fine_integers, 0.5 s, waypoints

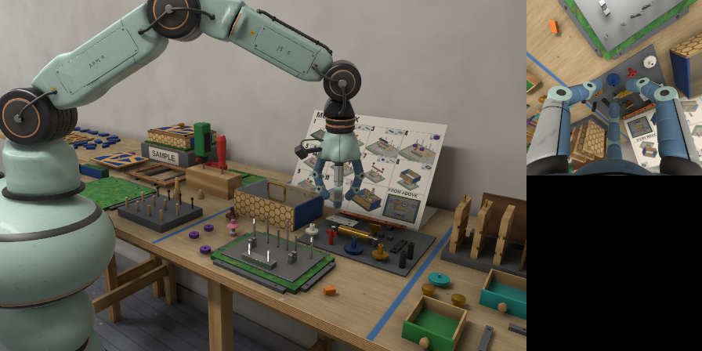R 359 -538 153, 8 0 -100, 88 47 7, 39, tips 0 -28 147, 24 14 147, -24 14 147. Base. Camera -413 -916 466, 76 57 -30, 61 -80 1
35876,-53815,15340,15883,26366,650,3923,0,-2805,14685,2375,1369,14663,-2377,1360,14665,0,0,0

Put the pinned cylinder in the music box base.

44998,-53550,10727,20676,21843,1790,3953,0,-2755,14707,2406,1384,14673,-2400,1385,14675,-1,1,-1
